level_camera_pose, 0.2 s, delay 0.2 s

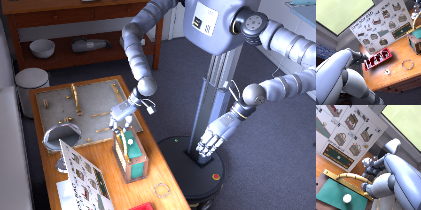R -60 977 923, 0 100 0, -92 0 -38, 8, tips 15 35 124, 24 58 125, 6 58 125, -10 43 56, -22 42 50. L 270 839 760, 0 100 0, 86 0 50, 96, tips 15 12 123, 21 -106 124, 4 -106 125, -12 -107 122, -28 -104 102. Base. Camera 1202, 6 67 74, 100 -9 0
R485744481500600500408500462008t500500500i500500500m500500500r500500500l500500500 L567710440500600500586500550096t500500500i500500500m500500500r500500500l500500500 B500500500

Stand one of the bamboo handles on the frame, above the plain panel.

R486745480497600502408498461000t501507498i499496499m500497499r500499500l501500501
